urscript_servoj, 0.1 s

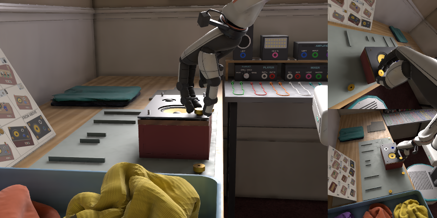R joints -31 -1 143 -72 47 105, 448 96 137, 0 0 -100, 79 -62 0, 26, tips 21 43 177, 34 90 178, 9 91 178, -14 60 90, -31 57 82. Torso joints 515. Base. Camera 257 999 347, 29 -93 -23, -96 -29 -2
servoj([-0.5350, -0.0190, 2.5027, -1.2643, 0.8116, 1.8380])
rq_move(206)
set_thumb([0.021, 0.043, 0.177])
set_index([0.034, 0.090, 0.178])
set_middle([0.009, 0.091, 0.178])
set_ring([-0.014, 0.060, 0.090])
set_little([-0.031, 0.057, 0.082])
set_torso([0.515])
set_base([0.000, 0.000, 0.0000])

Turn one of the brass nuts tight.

servoj([-0.5373, -0.0191, 2.5040, -1.2694, 0.8148, 1.8487])
set_thumb([0.021, 0.044, 0.177])
set_middle([0.008, 0.090, 0.178])
set_ring([-0.014, 0.058, 0.093])
set_little([-0.031, 0.056, 0.084])
